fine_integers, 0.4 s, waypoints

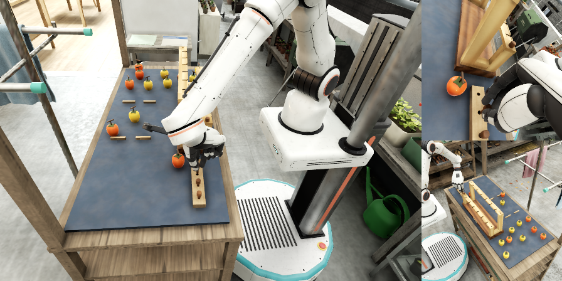R 466 131 886, 0 0 -100, -50 -86 0, 3, tips 21 54 176, 34 80 178, 8 77 177, -14 57 87, -30 57 78. Base. Camera 536 713 1484, -14 -75 -64, -99 14 6
46554,13109,88620,-30304,8210,-54,301,2097,5392,17598,3419,7994,17841,842,7654,17664,-1359,5683,8660,-2963,5656,7811,0,0,0

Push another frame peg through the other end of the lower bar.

43445,9916,95631,-30288,8133,-87,0,2388,6994,17098,3126,6881,17423,829,7139,17449,-1450,5850,8033,-3018,5838,7333,-5,-38,0
